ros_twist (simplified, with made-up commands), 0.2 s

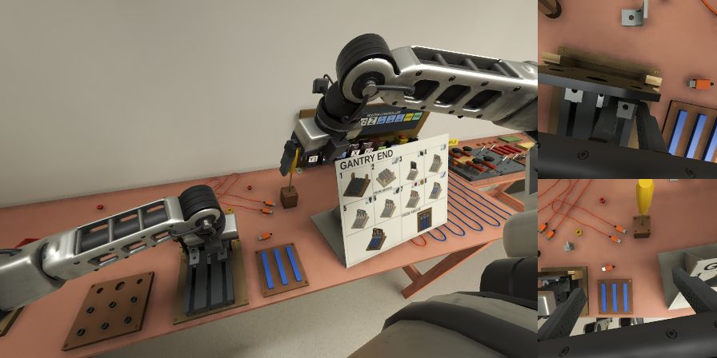R 386 -251 311, 37 0 -93, 0 -100 0, 110. L 406 -18 98, 21 -4 -98, -18 -98 0, 24. Base. Camera 118 -35 546, 70 -31 -64, -41 -91 0

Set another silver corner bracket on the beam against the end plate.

right_twist: {linear: {x: 0.000, y: 0.000, z: 0.000}, angular: {x: 0.00, y: 0.00, z: 0.00}}
right_gripper: {position: 0.110}
left_twist: {linear: {x: 0.014, y: -0.001, z: -0.021}, angular: {x: 0.04, y: -0.02, z: -0.03}}
left_gripper: {position: 0.021}
cmd_vel: {linear: {x: 0.000, y: 0.000}, angular: {z: 0.00}}
